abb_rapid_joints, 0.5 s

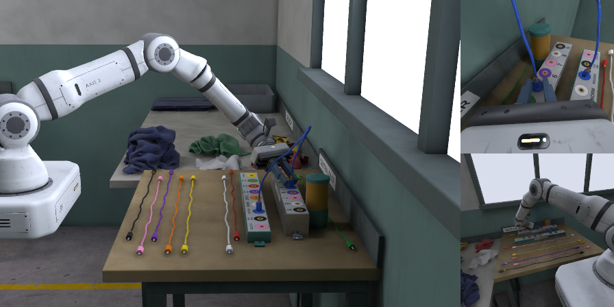R joints -28 64 70 -69 69 130, 743 146 940, 43 -76 -49, -87 -49 0, 22. Torso joints 569. Camera 532 -1305 1420, 3 96 -27, 100 -3 0
MoveAbsJ [-28.3,64.0,70.3,-68.8,69.3,130.1], vmax, fine, tool0;
g_MoveTo 22.0;
Set_torso [569.0];

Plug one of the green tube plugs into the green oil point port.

MoveAbsJ [-29.6,57.0,74.2,-66.5,69.0,115.4], vmax, fine, tool0;
